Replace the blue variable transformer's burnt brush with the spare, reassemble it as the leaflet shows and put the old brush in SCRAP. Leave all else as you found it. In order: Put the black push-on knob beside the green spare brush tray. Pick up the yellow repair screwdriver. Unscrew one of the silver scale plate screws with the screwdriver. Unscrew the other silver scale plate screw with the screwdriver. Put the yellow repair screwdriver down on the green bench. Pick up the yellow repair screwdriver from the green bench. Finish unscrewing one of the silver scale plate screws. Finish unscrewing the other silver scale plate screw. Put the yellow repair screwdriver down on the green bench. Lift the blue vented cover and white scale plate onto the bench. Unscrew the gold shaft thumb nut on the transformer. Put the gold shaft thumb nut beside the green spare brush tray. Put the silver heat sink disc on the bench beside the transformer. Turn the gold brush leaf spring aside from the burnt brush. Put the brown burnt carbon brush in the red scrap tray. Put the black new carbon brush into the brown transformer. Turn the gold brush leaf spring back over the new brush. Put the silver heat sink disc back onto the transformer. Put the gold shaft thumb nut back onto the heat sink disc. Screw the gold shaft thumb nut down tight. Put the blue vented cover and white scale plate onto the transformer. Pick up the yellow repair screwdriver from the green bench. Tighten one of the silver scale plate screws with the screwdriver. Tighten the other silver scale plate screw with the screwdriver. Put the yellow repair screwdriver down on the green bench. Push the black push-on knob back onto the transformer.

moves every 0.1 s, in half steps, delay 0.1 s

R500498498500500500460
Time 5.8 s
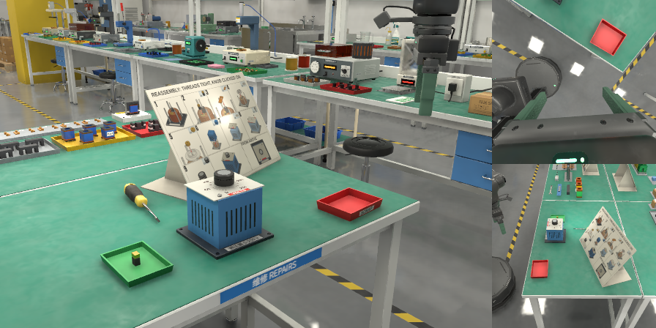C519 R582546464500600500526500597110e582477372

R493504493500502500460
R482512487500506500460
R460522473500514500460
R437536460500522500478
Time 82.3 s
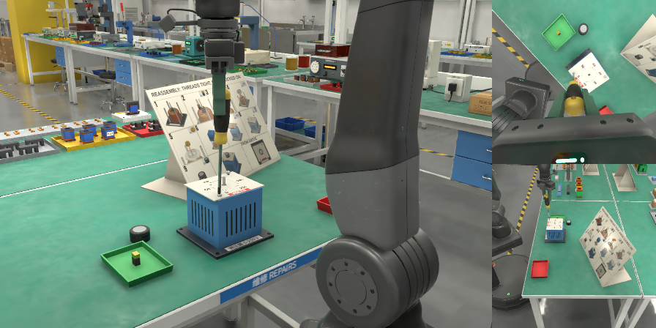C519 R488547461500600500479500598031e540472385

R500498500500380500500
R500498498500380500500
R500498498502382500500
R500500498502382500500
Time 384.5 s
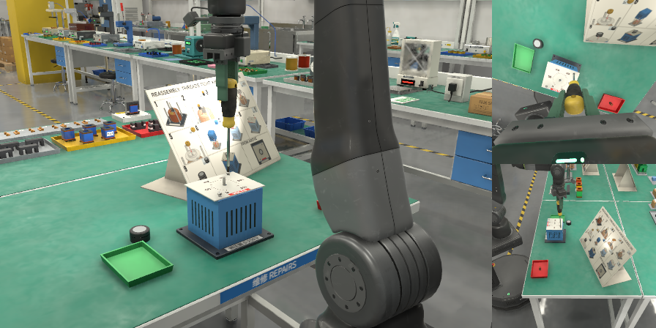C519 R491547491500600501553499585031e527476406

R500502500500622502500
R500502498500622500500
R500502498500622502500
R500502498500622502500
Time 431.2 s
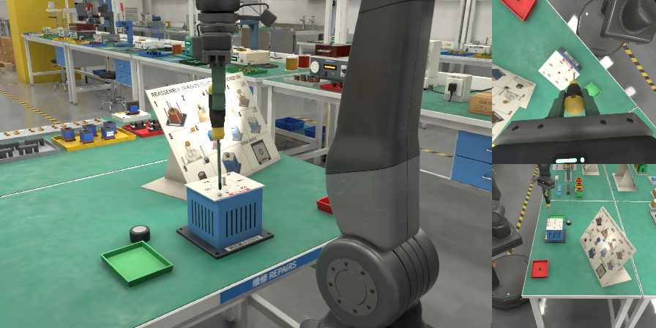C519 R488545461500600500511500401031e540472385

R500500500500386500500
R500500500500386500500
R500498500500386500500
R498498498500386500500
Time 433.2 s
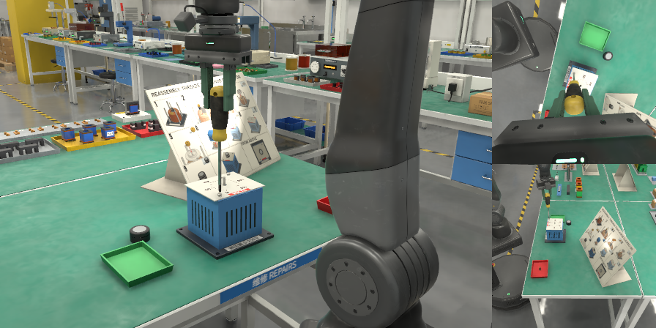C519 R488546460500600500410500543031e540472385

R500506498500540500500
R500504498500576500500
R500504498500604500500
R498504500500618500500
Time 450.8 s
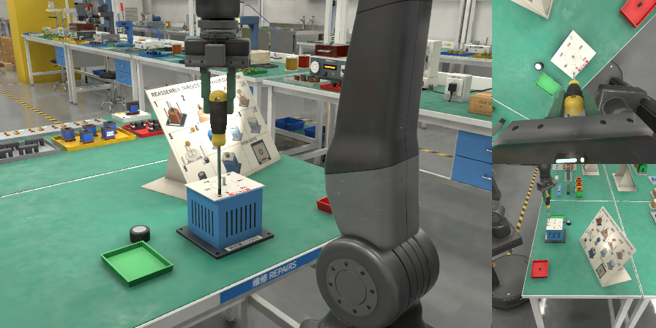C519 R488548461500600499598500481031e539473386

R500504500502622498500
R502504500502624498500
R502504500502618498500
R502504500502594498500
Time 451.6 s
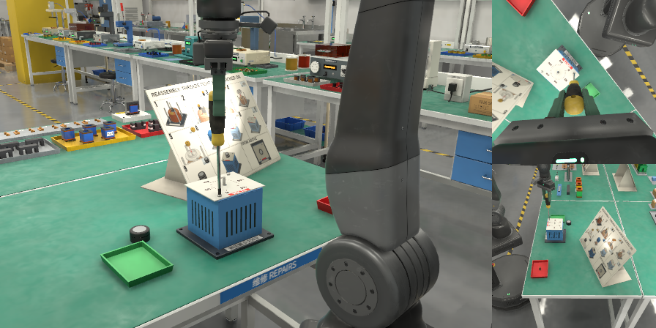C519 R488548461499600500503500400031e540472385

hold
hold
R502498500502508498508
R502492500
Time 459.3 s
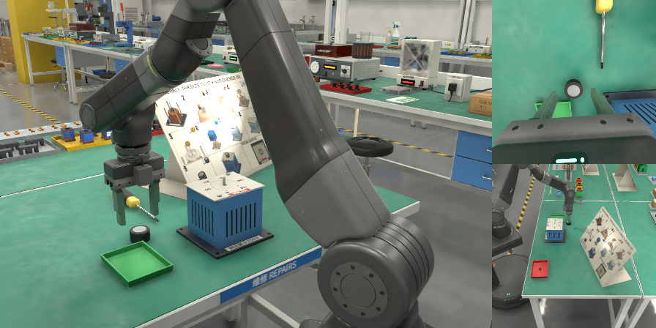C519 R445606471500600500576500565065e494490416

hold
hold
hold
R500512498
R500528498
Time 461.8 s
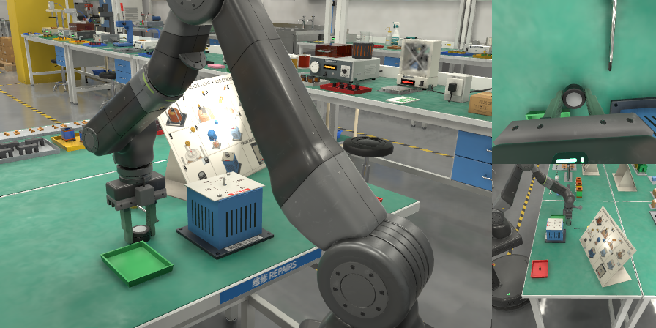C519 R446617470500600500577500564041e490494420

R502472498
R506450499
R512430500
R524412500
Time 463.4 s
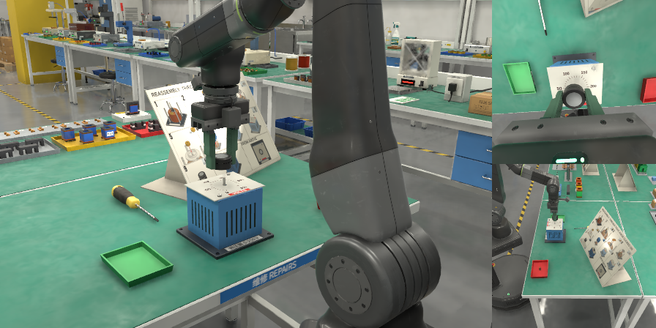C519 R489579476500600500577501564041e526476403

R502506500
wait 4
R500500498
R498500498
hold
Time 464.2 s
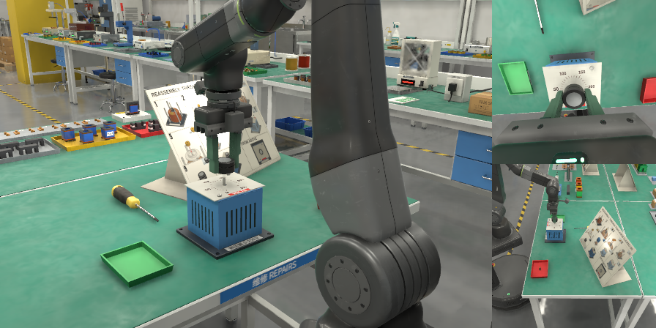C519 R490581476500600500577500564041e526476404

hold
hold
R500502498
R500506498
R500512498
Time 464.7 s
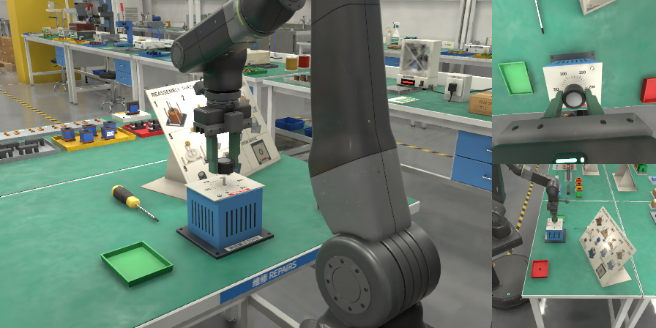C519 R490581476500600500577500564041e525476404

R500514498
R500514498
R500512498
R500510498
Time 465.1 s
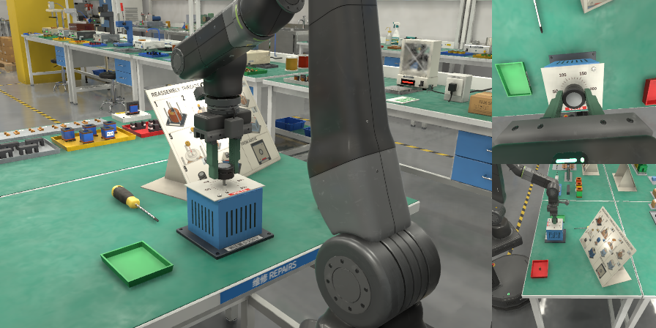C519 R490584476500600500577500564041e524477405

R500506498
hold
hold
hold
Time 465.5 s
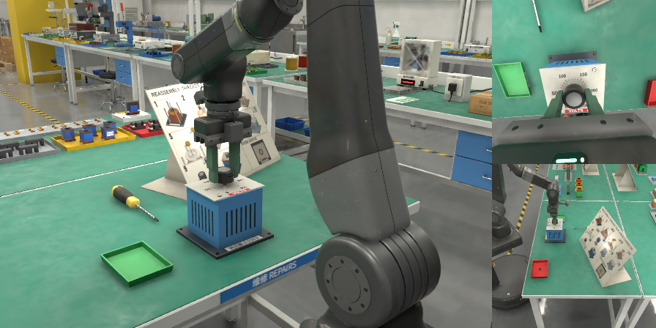C519 R489586476500600500577500564041e524477406

R502502498
R502506498
R500510498
R500510498
R500510498
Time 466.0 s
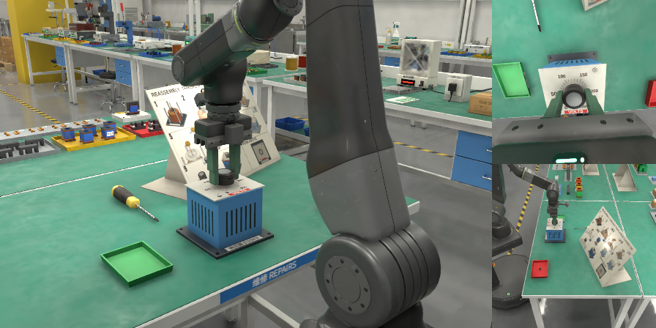C519 R490587476500600500577500564041e523477406

R500516498500502500500
R500520498
R500524498
R500526498500500500500
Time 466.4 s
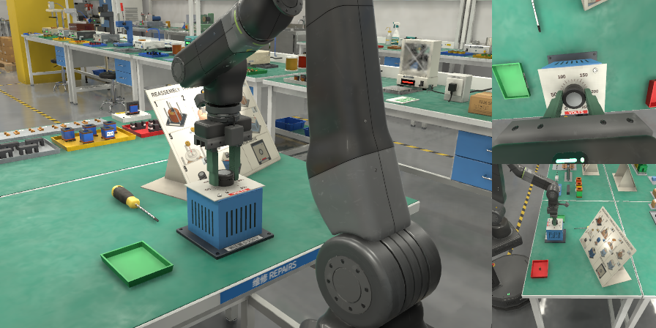C519 R490587476500600500577500564041e523477407

R500528498
hold
hold
R500518498
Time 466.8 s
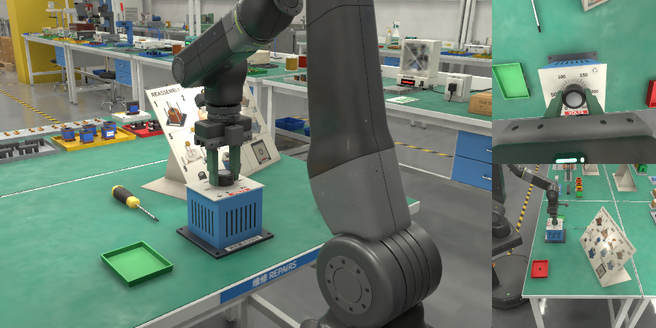C519 R490587476500600501577500564041e523477407

R500510498
R500502498
R500496498
R500494498
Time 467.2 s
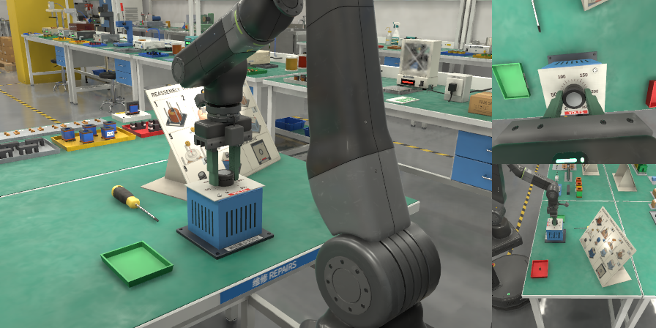C519 R490587476500600500577500564041e524477406

R500492498
hold
hold
R500492498500500500524
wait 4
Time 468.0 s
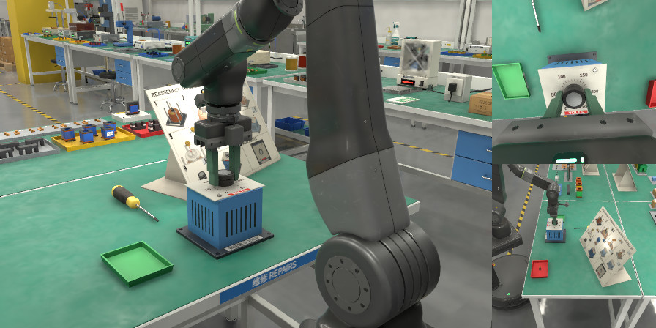C519 R489587476500600501577500564049e524477406

hold
hold
hold
R500494498
R502486498
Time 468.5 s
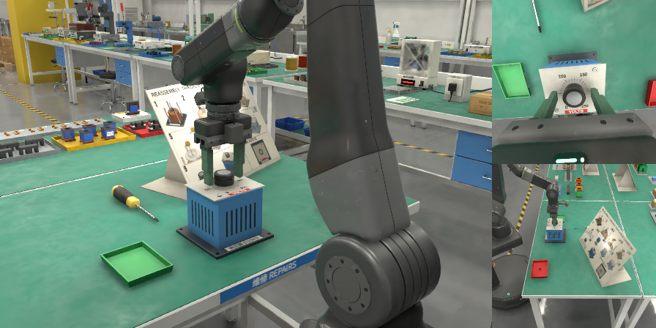C519 R490586476500600500577500564065e524477406

R503470496
R505454493
R513444484
R523440471
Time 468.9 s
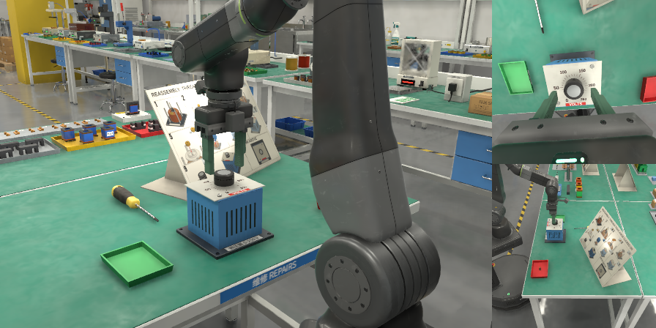C519 R490579475500600500577500564065e526476403

R528444462
R528452462
R523464471
R515476480
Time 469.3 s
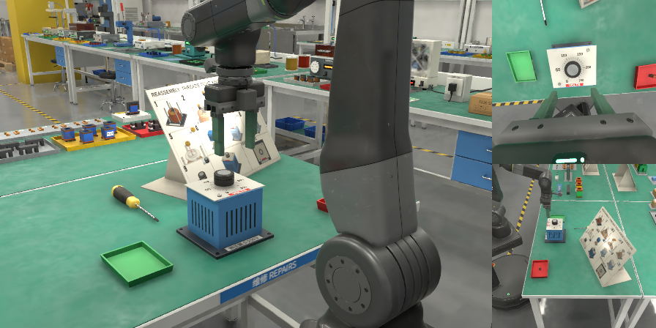C519 R496567468500600501577500564065e535473393

R508486489
R503494494
hold
hold
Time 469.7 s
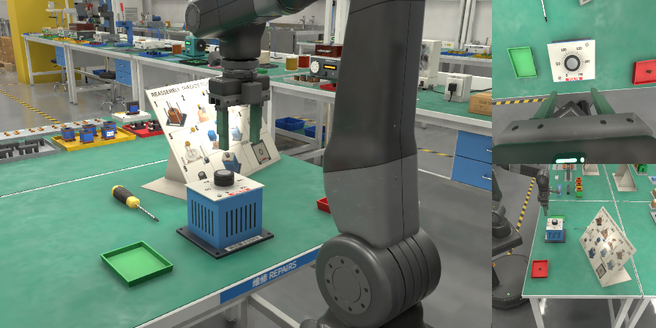C519 R498565466500600500577500564065e537473389

hold
hold
hold
hold
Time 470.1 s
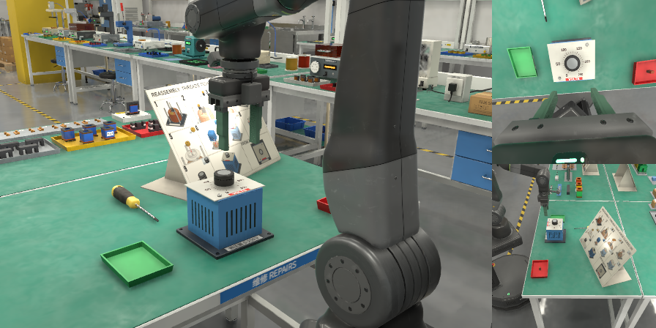C519 R498565466500600500577500564065e537473389

hold
hold
hold
hold
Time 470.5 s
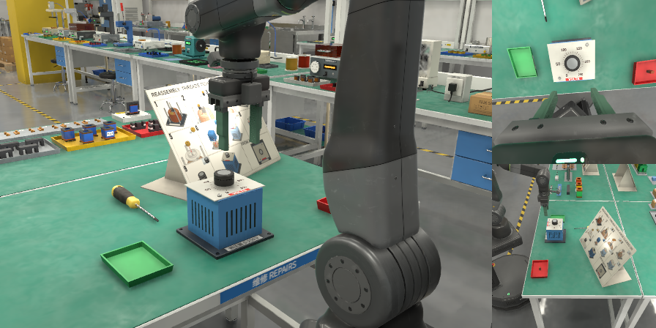C519 R498565466500600500577500564065e537473389

done
